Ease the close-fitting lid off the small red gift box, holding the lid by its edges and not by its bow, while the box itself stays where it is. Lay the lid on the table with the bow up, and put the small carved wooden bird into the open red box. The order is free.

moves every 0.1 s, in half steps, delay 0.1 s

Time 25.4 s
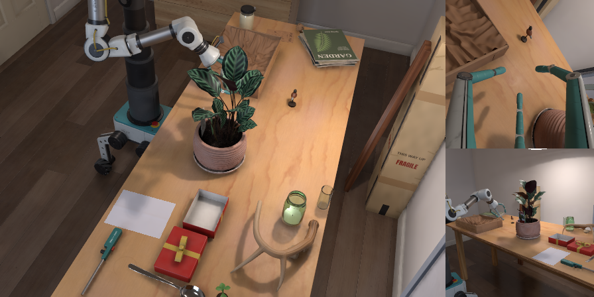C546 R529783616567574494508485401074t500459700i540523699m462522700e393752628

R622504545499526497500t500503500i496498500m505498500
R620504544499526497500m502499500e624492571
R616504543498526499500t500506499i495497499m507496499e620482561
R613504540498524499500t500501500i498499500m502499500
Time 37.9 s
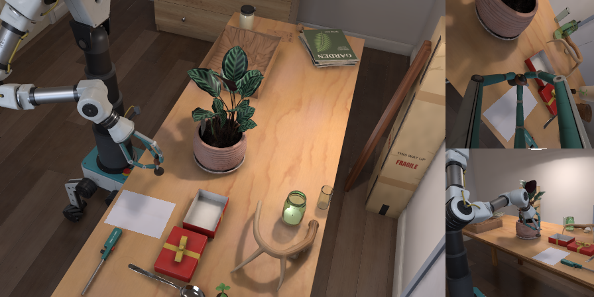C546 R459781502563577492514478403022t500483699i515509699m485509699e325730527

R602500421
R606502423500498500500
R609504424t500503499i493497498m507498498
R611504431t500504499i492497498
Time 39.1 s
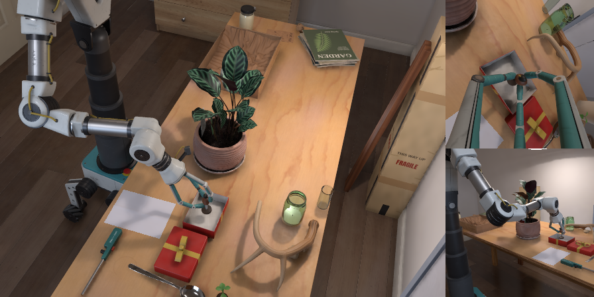C546 R499797474563577493515479403021t500484699i515509699m485509699e368737514

R499528502
hold
R499504504i491496497m508498497
hold
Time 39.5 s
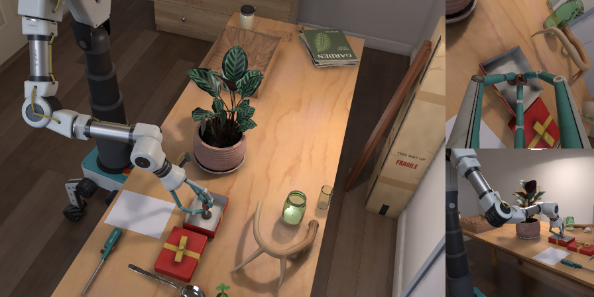C546 R499803474563577493515479403021t500484699i515509699m486509699e369738516

Rt500501500i493497498m505499499
Ri494498498m504499499
Ri493498498
hold
Rt500501500i496499499m502500500
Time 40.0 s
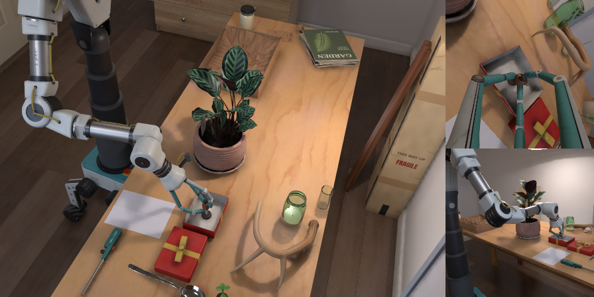C546 R499803474563577493515479403021t500484699i516509699m486509698e369738516

Rt500499500i500499500m500500501
Ri501500500m499500500
Rt500498500i501501500m499501500
Rt500498500i502502500m498501499
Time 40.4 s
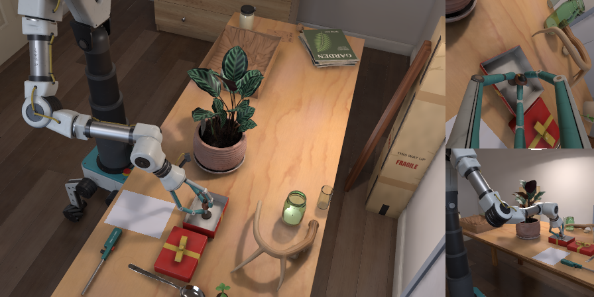C546 R499804474563577493515479403024t500482699i517509699m485509699e369738516

Rt500497500i503502500m497502500
Rt500491500i507504500m492504500
Rt500489500i508505500m490505501
hold
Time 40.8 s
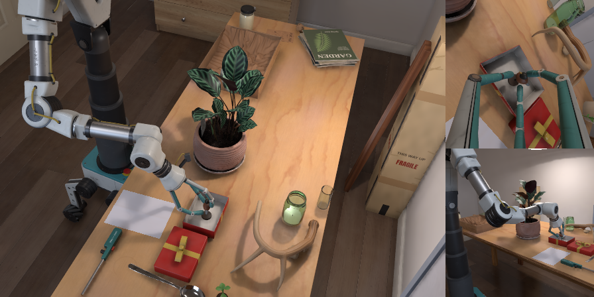C546 R499804474563577493515479403037t500475699i522513699m479512699e369738516

hold
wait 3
R497496503
R490486503e489492490
R480470503e474488484
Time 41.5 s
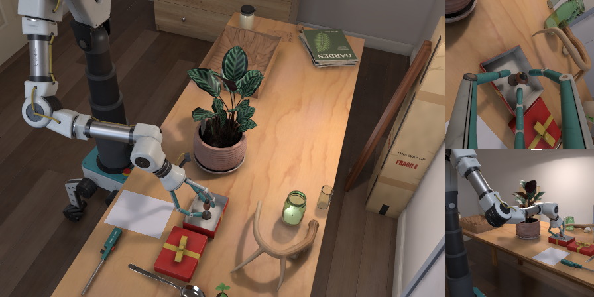C546 R499804474563577493515479403048t500469699i527515699m474515699e369738516

R466448505e458482481
R453428507e444476478
R448412509e437470474
R450402510e438464470
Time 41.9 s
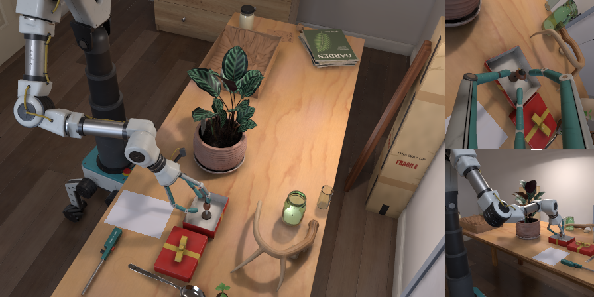C546 R494796475563577493515479403048t500469699i527515699m474515699e363736514

R454402509
R461406508
R466418507
R470428506
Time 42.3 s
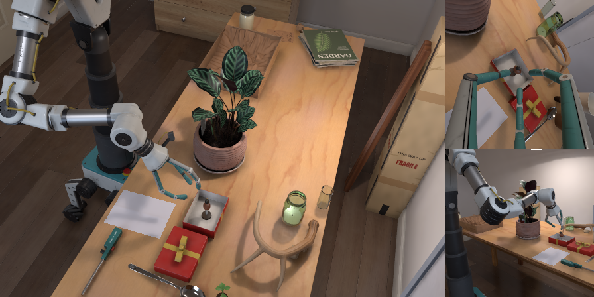C546 R486780476563577492515478403048t500469699i527515699m474515699e353730509

R477446505
R488468504
hold
hold
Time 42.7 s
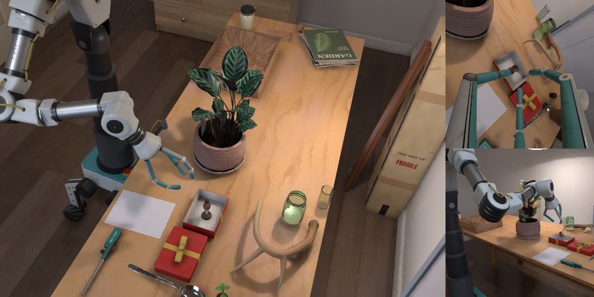C546 R482770476563577493515479403048t500469699i527515699m474515699e349726506

hold
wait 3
R497496501
hold
hold
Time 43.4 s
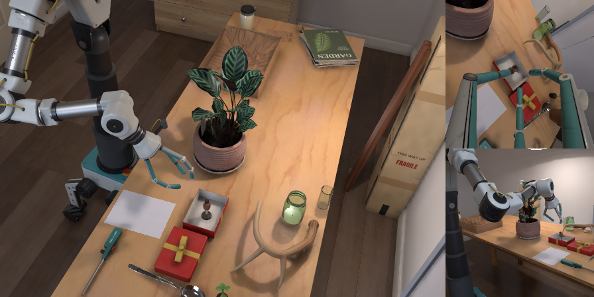C546 R482770476563577493515479403048t500469699i527515699m474515699e349726506

hold
hold
hold
hold
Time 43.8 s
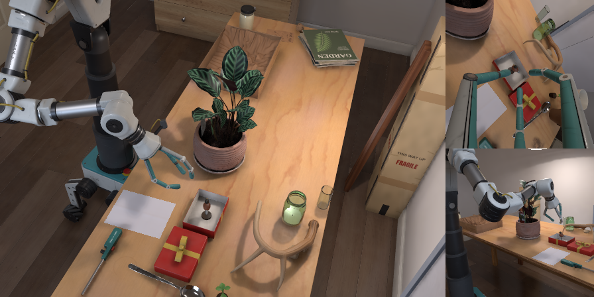C546 R482770476563577493515479403048t500469699i527515699m474515699e348726506

hold
hold
hold
hold
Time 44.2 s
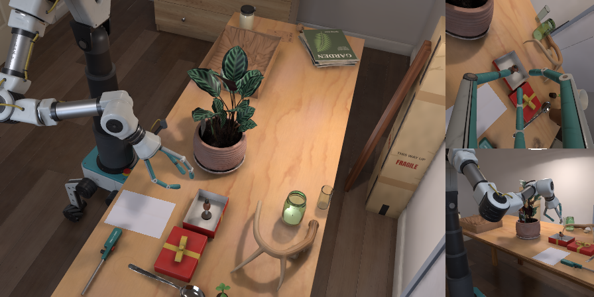C546 R482770476563577493515479403048t500469699i527515699m474515699e348726506

done
